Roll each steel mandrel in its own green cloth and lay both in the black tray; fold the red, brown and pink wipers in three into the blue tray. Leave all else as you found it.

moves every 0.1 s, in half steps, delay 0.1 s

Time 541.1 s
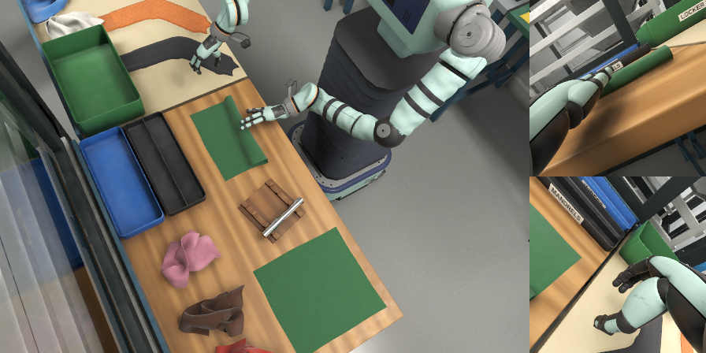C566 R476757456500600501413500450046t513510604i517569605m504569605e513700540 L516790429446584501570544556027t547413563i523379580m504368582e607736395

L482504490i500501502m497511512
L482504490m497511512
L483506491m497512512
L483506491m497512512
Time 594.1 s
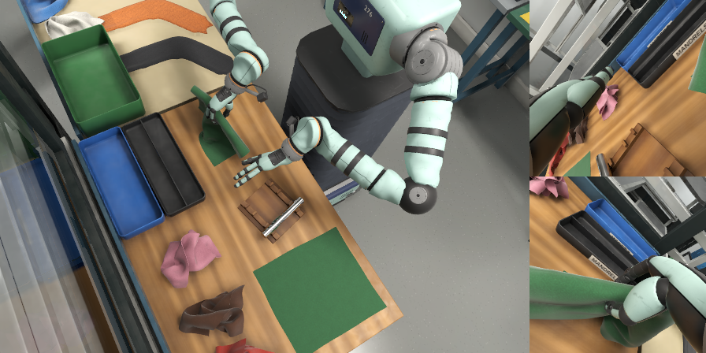C566 R489754409502600495411499455006t512533602i517553605m504548602e486708493 L519755366482598491585520549025t547413563i522379581m504372587e608712338

R523522515i500485495m500498500e506514506
R522520513i500485495e508516505 Lm500501500
R521520516t504515494i500485495m500498500e508518505 Lm500497496
R521520516t504515494e506516506
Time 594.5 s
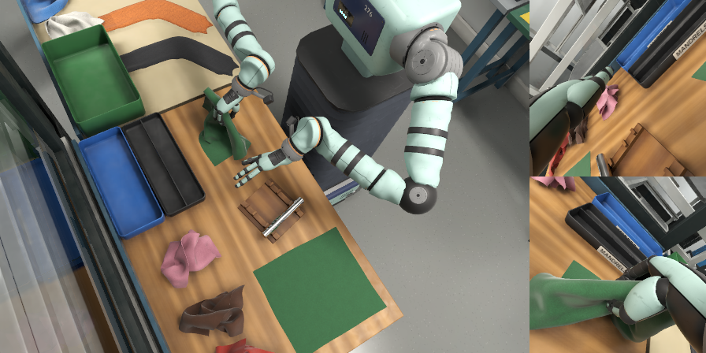C566 R494760411502600495411499455001t511535601i517551605m504546602e487711494 L519755366482598491585520549023t547413563i522379581m504376591e608711338

R523520515t504516493i499485494e508516505
R523522515i499484494m500498499e509516504
R522520513e509516504
R523520515e509516504
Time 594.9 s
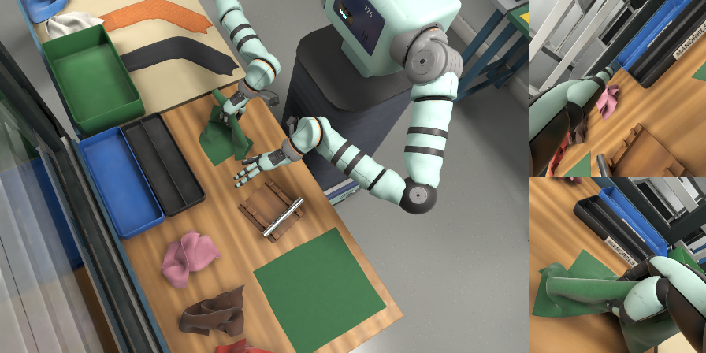C566 R498766414502600495411499455001t511535602i517551605m504545602e489715496 L519755366482598491585520549024t547413563i522379581m504374589e608711338

R523520515t504517493e508516505
R523520515e509516504
R523522515e509518504
R522520513e511516503
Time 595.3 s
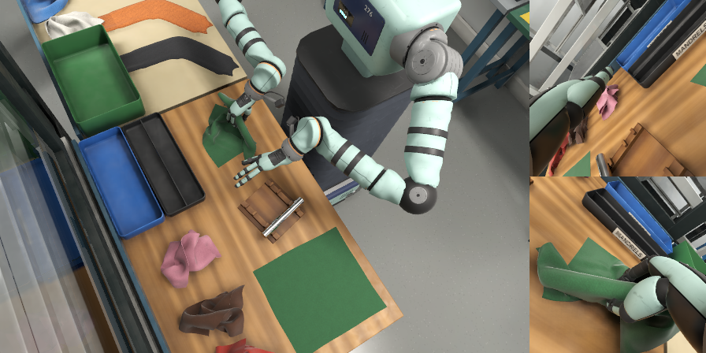C566 R503772417502600495411499455000t512535602i518550605m504545602e491719497 L519755366482598491585520549024t547413563i522379581m504374589e608712338

R523520515503500501500e510516501
R522518513e511514498
R519514512504500502500e510514497
R515510510e508510498 Lm500501500
